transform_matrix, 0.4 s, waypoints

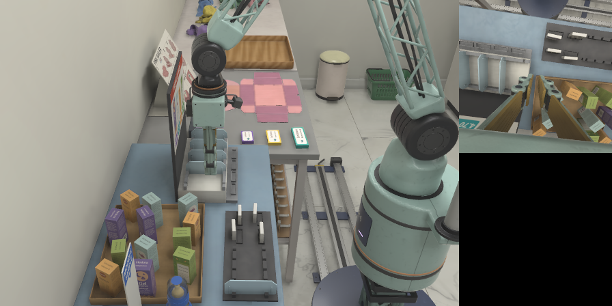R 619 27 160, 0 -2 -100, 1 100 -2, 15. Camera 556 1067 914, 1 -83 -56, -100 -1 0
matrix: -1.000 0.006 0.005 0.619 0.006 1.000 -0.015 0.027 -0.005 -0.015 -1.000 0.160; gripper: 0.015

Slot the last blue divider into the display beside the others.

matrix: -1.000 0.004 -0.001 0.574 0.004 1.000 0.004 0.178 0.001 0.004 -1.000 0.137
